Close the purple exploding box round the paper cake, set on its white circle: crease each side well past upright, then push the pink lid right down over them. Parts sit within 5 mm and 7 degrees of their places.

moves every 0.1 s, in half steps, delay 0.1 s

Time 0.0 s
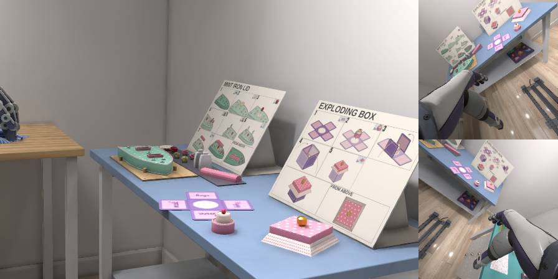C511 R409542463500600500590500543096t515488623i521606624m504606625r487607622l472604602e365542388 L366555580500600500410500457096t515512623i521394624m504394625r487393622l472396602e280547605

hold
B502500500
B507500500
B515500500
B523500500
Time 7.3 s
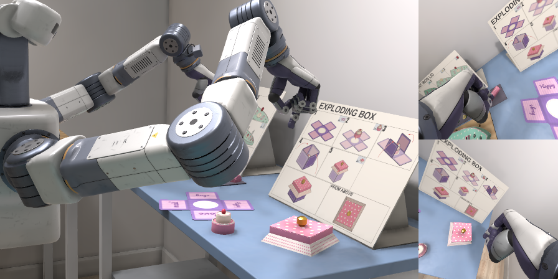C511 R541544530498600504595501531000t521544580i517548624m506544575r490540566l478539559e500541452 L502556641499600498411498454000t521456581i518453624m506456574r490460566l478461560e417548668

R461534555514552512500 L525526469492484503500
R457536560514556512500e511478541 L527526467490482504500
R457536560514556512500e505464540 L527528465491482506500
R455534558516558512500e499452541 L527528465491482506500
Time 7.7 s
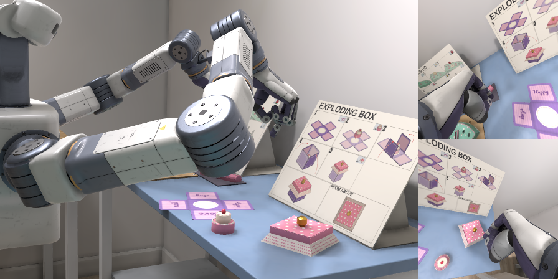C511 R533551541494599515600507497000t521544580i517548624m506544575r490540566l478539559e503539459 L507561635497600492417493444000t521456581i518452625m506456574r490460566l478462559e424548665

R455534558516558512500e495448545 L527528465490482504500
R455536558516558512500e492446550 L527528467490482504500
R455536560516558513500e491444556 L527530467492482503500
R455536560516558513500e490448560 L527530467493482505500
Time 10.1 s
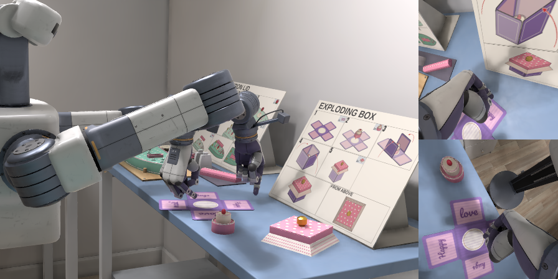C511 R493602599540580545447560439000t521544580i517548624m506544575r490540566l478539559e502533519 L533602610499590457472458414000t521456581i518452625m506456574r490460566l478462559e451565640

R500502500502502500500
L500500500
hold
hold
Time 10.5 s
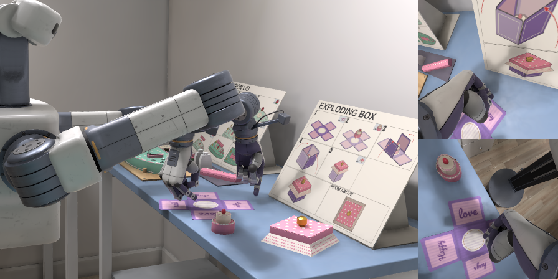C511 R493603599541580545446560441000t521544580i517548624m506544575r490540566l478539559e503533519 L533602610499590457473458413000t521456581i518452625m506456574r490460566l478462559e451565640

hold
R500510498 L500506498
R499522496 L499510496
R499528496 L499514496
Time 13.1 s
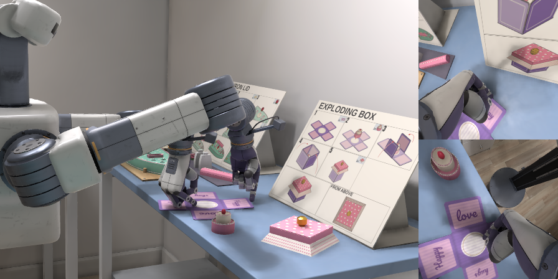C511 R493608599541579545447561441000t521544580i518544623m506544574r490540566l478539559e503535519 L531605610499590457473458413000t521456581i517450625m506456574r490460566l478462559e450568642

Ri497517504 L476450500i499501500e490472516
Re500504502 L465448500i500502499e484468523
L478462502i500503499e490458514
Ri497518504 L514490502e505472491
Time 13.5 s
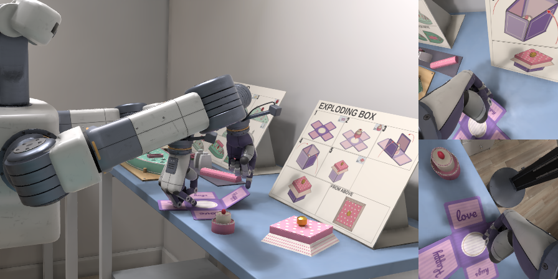C511 R493608599541579545447561441000t521544580i518544623m506544574r490540566l478539559e503535519 L527596610500590457473459413000t521456581i517451625m506456574r490460566l478462559e448563645

L543528503e518494475
Ri497519505 L549574500
L526582500
Ri497520505 L498550498
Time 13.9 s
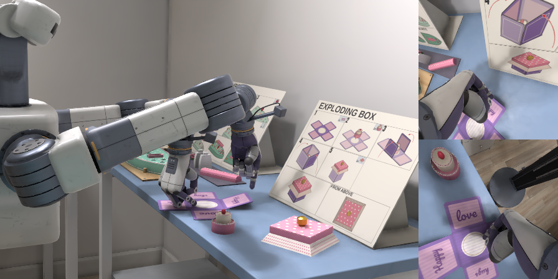C511 R493608599541579545447561441000t521544580i518544623m506544574r490540566l478539559e503535519 L532600610499590457473458413000t521456581i517452624m506456574r490460566l478462559e450562642

Ri497521505 L480502501497500505500
Ri497520505 L476474504492500515500
L474458502488500526500e506464489
L465444500487500531500e504444489
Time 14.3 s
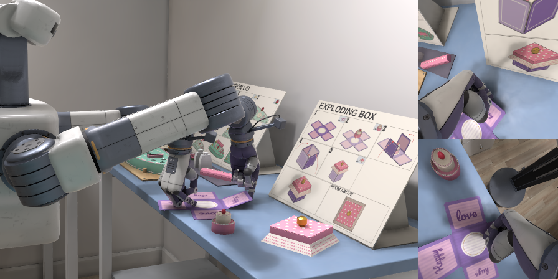C511 R493607599541579545447561441000t521544580i518546624m506544574r490540566l478539559e503535519 L529604610495589455475455414000t521456581i517452624m506456574r490460566l478462559e450564642

L449442498489498530500e494438501
L435454499489498530500e484446513
L427476498487500531500e474460525
L424498496487500531500e474470527
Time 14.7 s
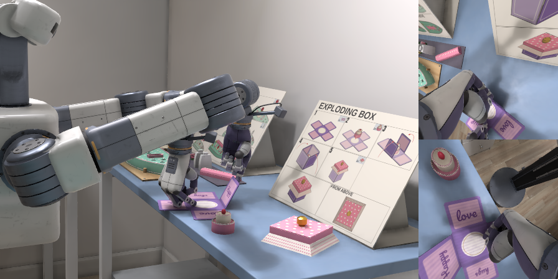C511 R493607599541579545447561441000t521544580i518545624m506544574r490540566l478539559e503535519 L519593609478583448486445418000t521456581i517452625m506456574r490460566l478462559e449554642

L428522496490500524500e467478534
Ri497520504 L434542495494500515500e464480536
L449548496i500499500e467488534
L467544497e478502524
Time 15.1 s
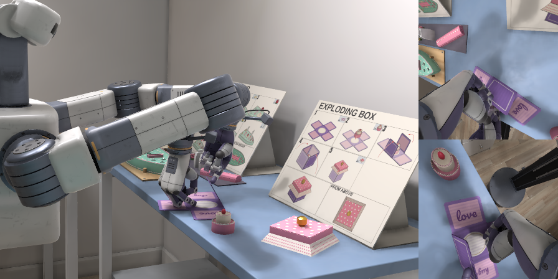C511 R493607599541579545447561441000t521544580i518546623m506544574r490540566l478539559e503535519 L504596608466575443495438422000t521456581i517453624m506456574r490460566l478462559e443548649

Ri497520505 L486530498i500499500e490506512
Ri497517505
Ri497515505 Li500498501
Ri497514505 L502502500
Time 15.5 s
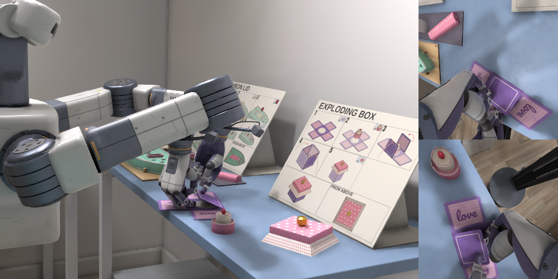C511 R493608599541579545447561441000t521544580i518547622m506544575r490540566l478539559e503535519 L499602608465574442496437422000t521456581i518453624m506456574r490460566l478462559e440549652

Ri498512504
Ri497517505 Li499500500
Ri498511504 L502502502
Ri497515504
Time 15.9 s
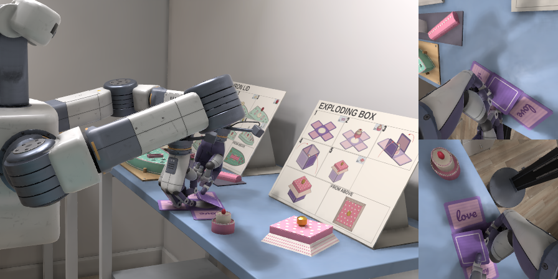C511 R493608599541579545447561441000t521544580i518546623m506544575r490540566l478539559e503535519 L499602607465574442496437422000t521456581i517453624m506456574r490460566l478462559e440549652

Ri498509503 L498502500
L496502501
Ri498508503
Ri498511504 Li500499500
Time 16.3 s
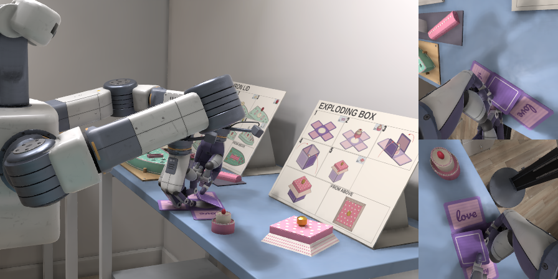C511 R493608599541579545447561441000t521544580i518545622m506544575r490540566l478539559e503535519 L499602608465574442496437422000t521456581i517453624m506456574r490460566l478462559e440549652

Ri499506503
Ri498508503 L502500502
Ri499506502 L509488503
Ri499504501 L517472503i499500500
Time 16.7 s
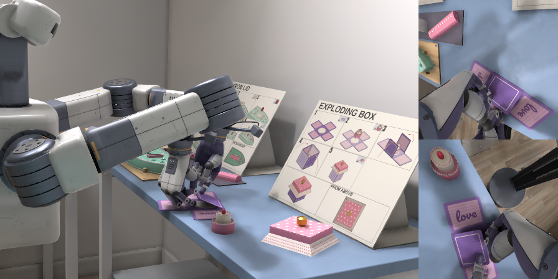C511 R493608598541579545447561441000t521544580i518544623m506544575r490540566l478539559e503535519 L499602608465574442496437422000t521456581i517453624m506456574r490460566l478462559e440549652

Ri499505502 L533456505501500496500i500501500
L547452504503500491500i500502499
L558456507506500487500i500501500
Ri499504502 L562468508507500483500i500499500
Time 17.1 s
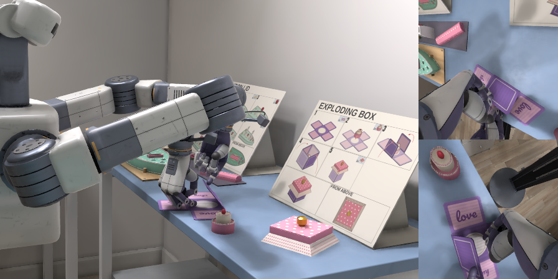C511 R493608598541580545447561441000t521544580i518543622m506544574r490540566l478539559e503535519 L504594608467575443494438422000t521456581i518454624m506456574r490460566l478462559e442546649

Ri499503502 L564480510509500480500i500499500
Ri500502501 L557490515507500481500i500499500
Ri500501501 L527500542504496489500i500498501
Ri500502501 L493506570497490496500i500498501e471500535
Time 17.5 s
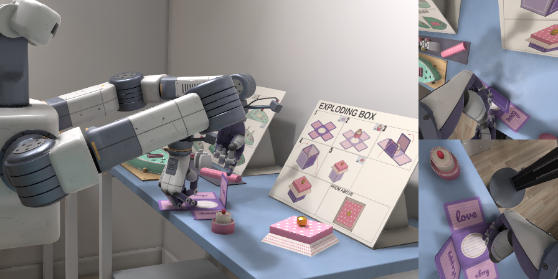C511 R493608598541580545447561441000t521544580i518541622m506544575r490540566l478539559e503535519 L517589610476581447487443419000t521456581i518455624m506456574r490460566l478462559e446543643

Ri499503501 L458520576494484501500
Ri499502500 L439532551494484501500i499499500
Ri499505501 L442550508494484503500
Ri499506502 L459560472494486503500
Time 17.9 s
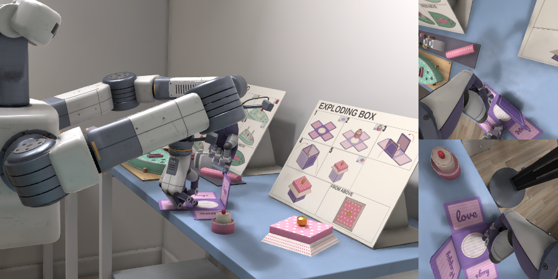C511 R493608599541580545446561441000t520543581i518541622m506544574r490540566l478539559e503535519 L512593622482580443493442419000t521456581i518453624m506456574r490460566l478462559e438545653

Ri499507502 L482560454494488503500
R500504500i498508502 L497550458494490503500i500498501
Ri498509503 L504542475
L502540489
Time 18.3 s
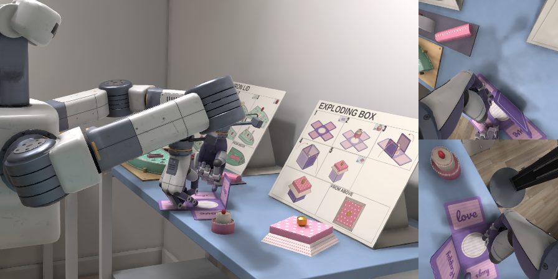C511 R493608599541579545447561441000t520542581i518541622m506544574r490540566l478539559e503535519 L506604616486578439501439421000t521456581i518454624m506456574r490460566l478462559e436550656

R503502504i498510503 L502526500
R505498507i498510503
R511492514i498510503 L502508500
R516484513498498502500i498510503 Li499495502
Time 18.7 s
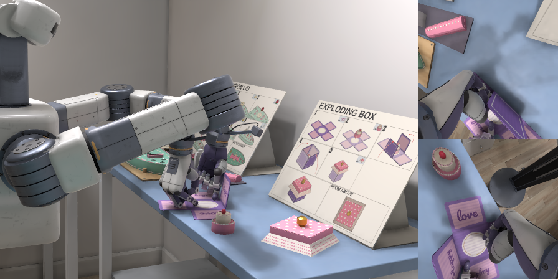C511 R494608599541579545447561441000t521543581i518544623m506544574r490540566l478539559e503535519 L507608615487578438502438422000t521456581i518457623m506456574r490460566l478462559e437553656

R528464487496492503500 Li498494502
R536444451495484505500i500502501
R539452418493480505500i500499500 Li498492503
R538478400491478506500i500498499 Li498489504
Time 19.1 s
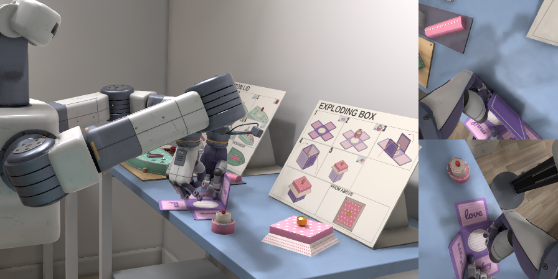C511 R498601596537581545449558437000t521544580i517550625m506544574r490540566l478539559e504533515 L507608615487577438502438422000t521456581i518458622m506456574r490460566l478462559e437553656

R535502395491478506500 Li498491503
R532516401491478506500 Li498490503
R522532427493482505500 Li498489504
R512542464495488505500i500502501 Li498488504
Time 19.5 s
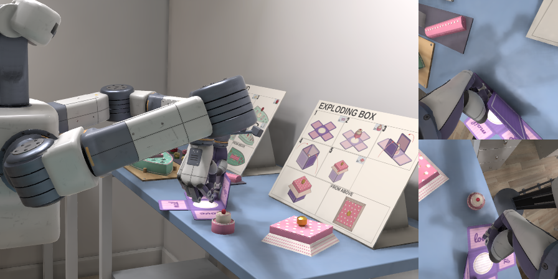C511 R504599576527585545457553427000t521544580i518546624m506544574r490540566l478539559e508534496 L507608615487577438502438422000t521456581i518457623m506456574r490460566l478462559e437553656

R506544489496494503500e506516497 L500508500
R502536500e503510508 Li497486504
R501520506 Li497485504
R500508510 Li497484504
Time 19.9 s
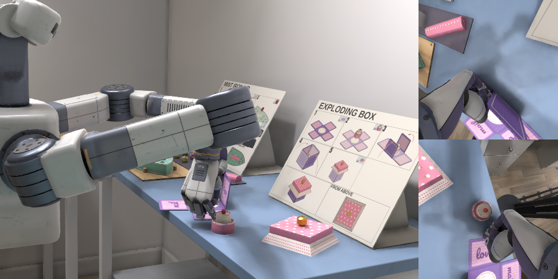C511 R506607571523586545460550423000t521544580i518547624m506544574r490540566l478539559e509538493 L507608615487577438502438422000t521456581i518457623m506456574r490460566l478462559e437553656

R501504516i499503501
R499502516 Li497486504
R501498516i499504501 Li497485504
R500494514 Li497485504
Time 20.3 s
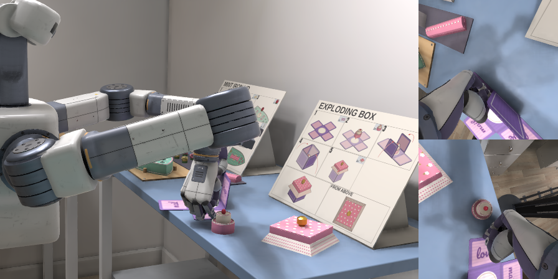C511 R505607572523587545460550423000t521544580i518547624m506544574r490540566l478539559e509538495 L507607614487578438502438422000t521456581i518455624m506456574r490460566l478462559e437553656

R500484512 Li497484504
R498474511i499502501 Li497485504
R498460514
R498454523i499500500 Li497484504
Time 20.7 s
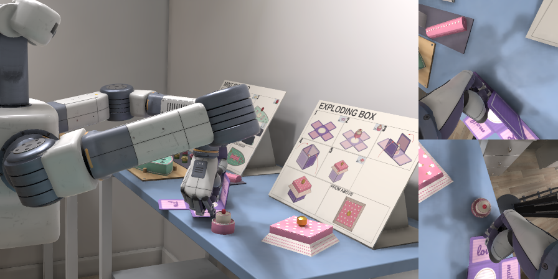C511 R505604574523587544460550423000t521544580i517551625m506544574r490540566l478539559e508536496 L507607615487578438502438422000t521456581i518454624m506456574r490460566l478462559e437553656

R496448535500500500500i500497499
R494452537
R500474510i500495498 Li497483504
R508508474i500497499 Li497482504
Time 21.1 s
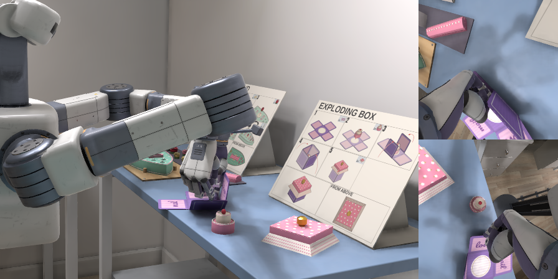C511 R504594578523587544461550423000t521544580i517550625m506544574r490540566l478539559e507532499 L507607614487578438502438422000t521456581i517454624m506456574r490460566l478462559e437553656

R513554455i500501500
R510584464i500501501e513532469
R505568493 Li496480504e502496498
R499526516502500500500
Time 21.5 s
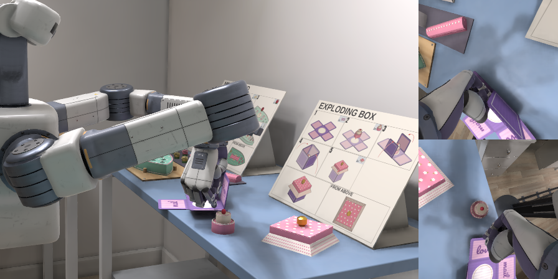C511 R505602572523587545461550423000t521544580i518546624m506544574r490540566l478539559e508536494 L507607614487578438502438422000t521456581i517454624m506456574r490460566l478462559e437553656

R496484525510500500500i500502501
R494464523521500503500i500501501 Li496480504
R495448531529500503500
R495442545531500503500 Li496479504
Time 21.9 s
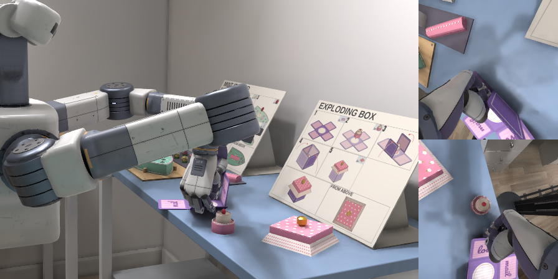C511 R505603576523584550460555426000t521544580i518549625m506544574r490540566l478539559e509536493 L507607614487577438501438422000t521456581i517454624m506456574r490460566l478462559e437552656

R494450564531500503500i499500500
R492468574529500503500
R491494579531500503500i499501500
R490516577529500501500 Li496479504
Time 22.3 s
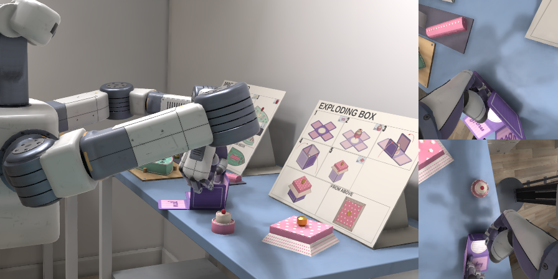C511 R503592587521572566459568439000t521544580i517548624m506544574r490540566l478539559e508536493 L507607614487577438501438422000t521456581i517453624m506456574r490460566l478462559e437552656

R491534570518500501500
R492546562 Li496478504
R495546543e499514541
R500536522
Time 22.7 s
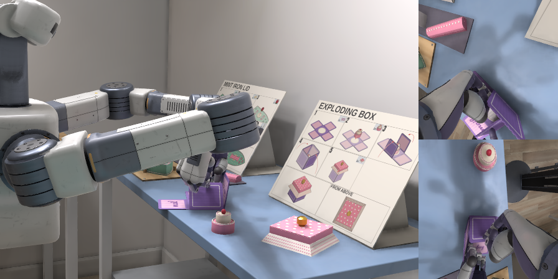C511 R501597602521563575459575449000t521544580i518546624m506544574r490540566l478539559e510541501 L507607614487577438501438422000t521456581i517453624m506456574r490460566l478462559e437552656

R501520508i499503501
hold
R502504502i499504501 Li496477504
Ri499504501
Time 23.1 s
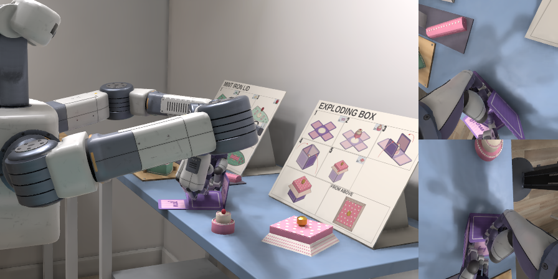C511 R501602605521562575459575449000t521544580i517546624m506544574r490540566l478539559e509542504 L507607614487577438501438422000t521456581i517453624m506456574r490460566l478462559e437552656

hold
Ri499505501
hold
R502504502
Ri499506502 Li496476504
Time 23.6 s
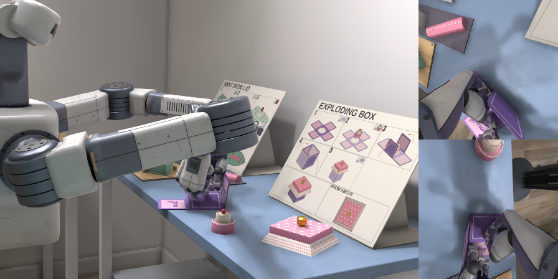C511 R501602605521562575459575449000t521544580i517547624m506544574r490540566l478539559e509542504 L507607614487577438501438422000t521456581i517453624m506456574r490460566l478462559e437552656

hold
R502502502
hold
Ri500501500
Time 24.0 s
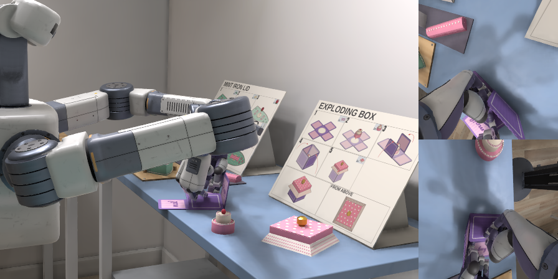C511 R501602605521562575459575449000t521544580i517552626m506544574r490540566l478539559e509543504 L507607614487577438501438422000t521456581i517453624m506456574r490460566l478462559e437552656

hold
R502494500
R503482495 Li496475504
R503466483498500500500i500499500
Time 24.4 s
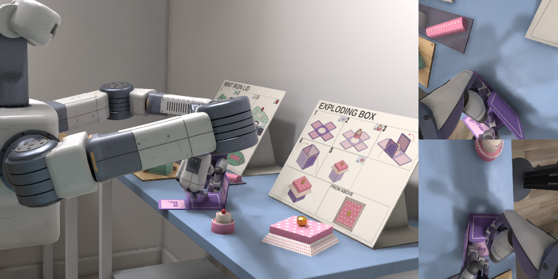C511 R501601605521562575459575449000t521544580i517552625m506544574r490540566l478539559e509542504 L507607614487577438501438422000t521456581i517453624m506456574r490460566l478462559e437552656

R507454466496500501500i500498500
R508452452490500500500
R509460442484500499500i500498499
R508472438480500499500i500498499
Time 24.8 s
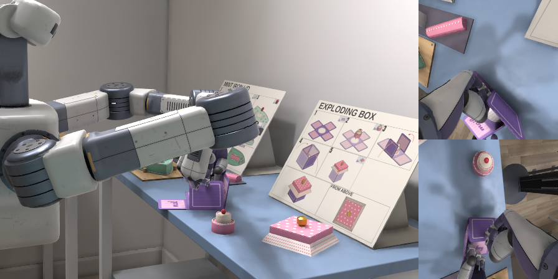C511 R502593597521566572459573446000t521544580i517549625m506544574r490540566l478539559e509538499 L507607614487577438501438422000t521456581i517452624m506456574r490460566l478462559e437552656

R510484440480500499500
R488490449480508499500
R446494468482520501500i500502501 Li496475504
R414500494484530503500i500502501e480458538
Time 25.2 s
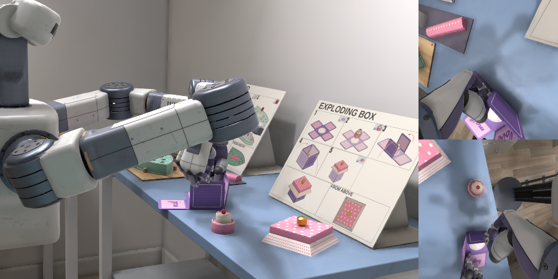C511 R500589585524575562457566438000t521544580i518545624m506544574r490540566l478539559e508534493 L507607614487577438501438422000t521456581i517452624m506456574r490460566l478462559e436552656

R403514516484534503500
R406526532483536505500
R412534541485534505500
R416540544485534505500
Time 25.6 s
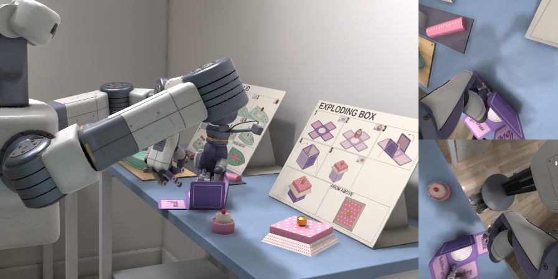C511 R482592588535581547442558443000t521544580i518547624m506544574r490540566l478539559e503527505 L507607614487577438501438422000t521456581i517452625m506456574r490460566l478462559e437552656

R420546544485534505500
R435550537487532504500
R464550524490524502500
R488548510494516501500
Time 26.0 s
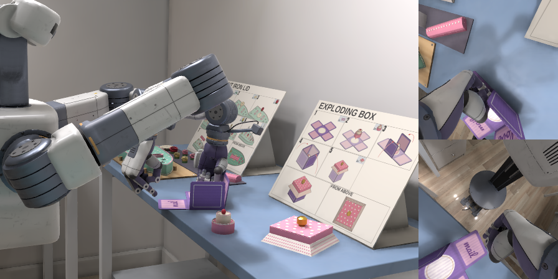C511 R467601595542586530429551452000t521544580i518547624m506544574r490540566l478539559e497526524 L507607614487577438501438422000t521456581i517452624m506456574r490460566l478462559e437552656

R501548504
R507540503
R511530502
R519516503
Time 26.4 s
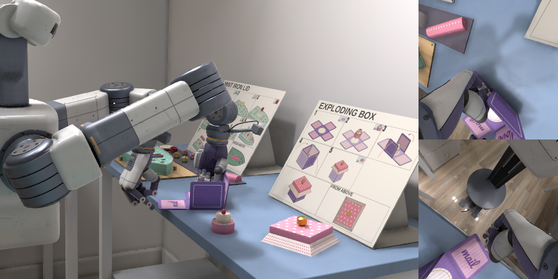C511 R467610595543586526426550455000t521544580i518547624m506544574r490540566l478539559e497530529 L507607614487577438501438422000t521456581i517452625m506456574r490460566l478462559e437552656

R525506504
R527496504
R521486503
R514478502
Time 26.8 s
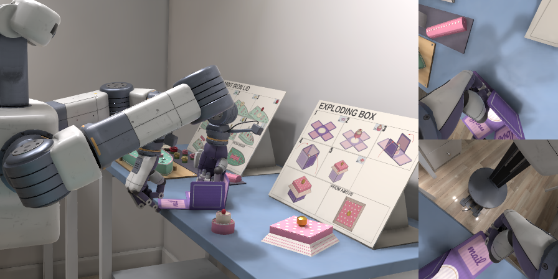C511 R471610596543586526426550455000t521544580i518548625m506544574r490540566l478539559e498532528 L507607614487577438501438422000t521456581i517452625m506456574r490460566l478462559e437552656

R509474503
R507470507501500494500
R508466511503500483500
R517460517506500473500i499499499
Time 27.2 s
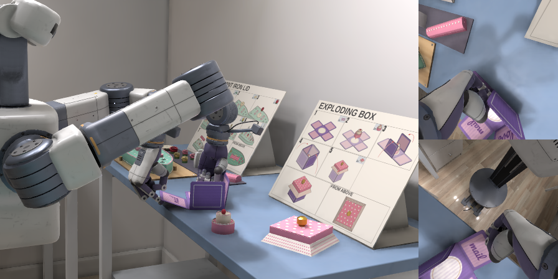C511 R473605596545585527428552455000t521544580i517549625m506544574r490540566l478539559e497529527 L507607614487577438501438422000t521456581i517452625m506456574r490460566l478462559e437552656

R533448525505500469500
R552448530505500469500
R566458534505498469500
R576482528507498468500e495496507
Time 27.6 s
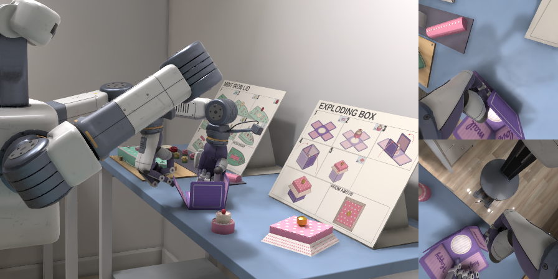C511 R480594601562573530440568457000t521544580i517546624m506544574r490540566l478539559e492521528 L507607614487577438501438422000t521456581i517452625m506456574r490460566l478462559e437552656

R578504519507500468500e505510503
R575528510506500475500
R568544509
R554548507
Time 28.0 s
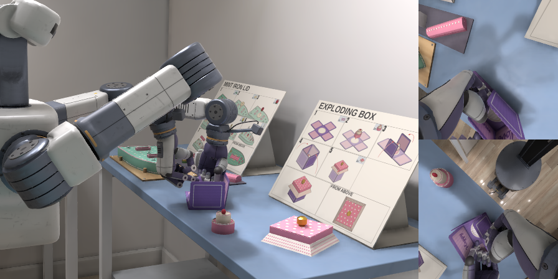C511 R496595604574559533455580460000t521544580i518546624m506544574r490540566l478539559e491522529 L507607614487577438501438422000t521456581i517452625m506456574r490460566l478462559e437552656

R535542504500500500500i499503501
R517528503
R506516501
R502506502i499504501
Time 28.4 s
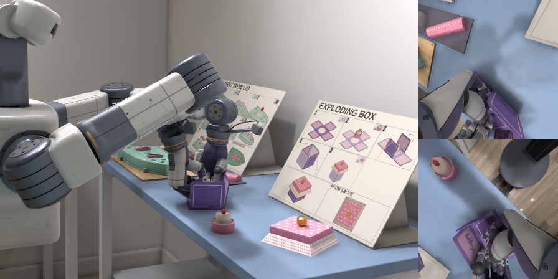C511 R502602605574558533455580460000t521544580i517546624m506544574r490540566l478539559e494526530 L507607614487577438501438422000t521456581i517452625m506456574r490460566l478462559e437552656

Ri499504501
hold
Ri499505501 Li496476503
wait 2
Ri499506502
R502500502
R496488503 Li496477503
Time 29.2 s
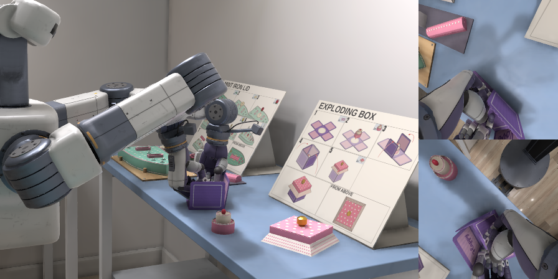C511 R502602605574558533455580460000t521544580i517547624m506544574r490540566l478539559e494526530 L507607614487577438501438422000t521456581i517452625m506456574r490460566l478462559e437552656

R488472500
R471458499499500504500
R457454497497500509500
R445458497496500515500i500499499
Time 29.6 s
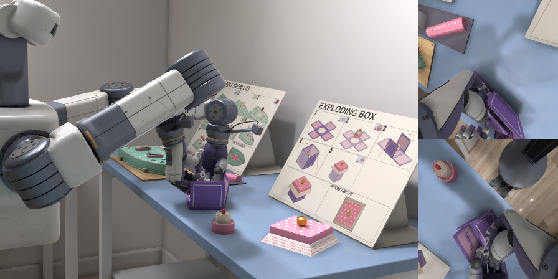C511 R499597605574559533455580460000t521544580i517552626m506544574r490540566l478539559e493524529 L507607614487577438501438422000t521456581i517452625m506456574r490460566l478462559e437552656

R439466496495500519500i500497499
R438478494495500521500i500499500
R444484495497500519500i501496499
R467482495509498503500i500498499
